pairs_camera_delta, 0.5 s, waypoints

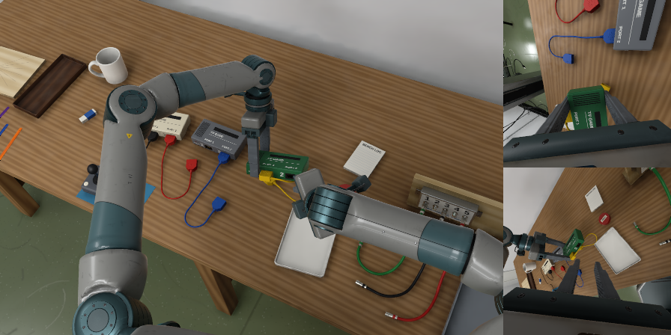R 113 68 1185, -10 -1 100, 34 94 4, 36. L 22 -10 1426, 4 85 53, 32 -51 80, 77. Camera 2090, -10 -54 -84

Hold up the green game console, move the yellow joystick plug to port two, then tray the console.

R: position x=-96 y=+7 z=+52 rotation rx=+11.4 ry=-5.6 rz=+13.0 | L: position x=-46 y=+54 z=-67 rotation rx=-17.4 ry=-13.0 rz=-9.5 grip=-10
